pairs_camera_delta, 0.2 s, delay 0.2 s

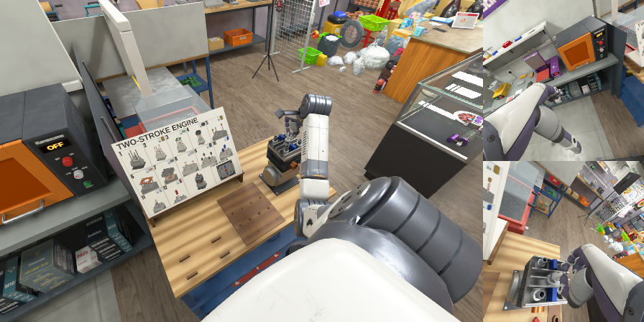R 187 -101 847, 0 68 73, -15 -73 67, 0, tips 15 37 107, 19 57 108, 6 45 63, -10 43 56, -22 41 51. L -575 326 120, 12 58 80, 70 52 -49, 96, tips 15 12 123, 21 -106 124, 4 -106 125, -13 -107 122, -28 -104 102. Base. Head -44 47. Camera 824, 0 -68 -73

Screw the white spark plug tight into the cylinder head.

R: position x=-1 y=+0 z=+0 rotation rx=-0.1 ry=+4.4 rz=+4.7 thumb thumb_x=+9 thumb_y=+29 thumb_z=-25 index index_x=+7 index_y=-29 index_z=-26 middle middle_x=+0 middle_y=+0 middle_z=+0 ring ring_x=+0 ring_y=+0 ring_z=+0 little little_x=+1 little_y=-1 little_z=+0 | L: position x=+0 y=+0 z=+0 | base forward=+0 left=+0 turn_left=+0.0
